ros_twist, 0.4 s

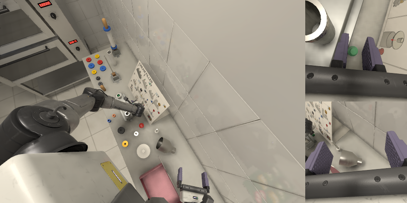R 251 -155 394, 77 54 -35, 57 -82 0, 94. L 320 411 65, 7 71 -70, 99 -10 0, 27. Base. Head 45 69. Camera 200 40 1010, 26 26 -93, 71 -71 0

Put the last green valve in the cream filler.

right_twist: {linear: {x: 0.000, y: 0.000, z: 0.000}, angular: {x: 0.00, y: 0.00, z: 0.00}}
right_gripper: {position: 0.094}
left_twist: {linear: {x: -0.001, y: -0.001, z: -0.042}, angular: {x: 0.00, y: 0.00, z: 0.01}}
left_gripper: {position: 0.023}
cmd_vel: {linear: {x: 0.000, y: 0.000}, angular: {z: 0.000}}
head: {pan: 0.00, tilt: 0.00}
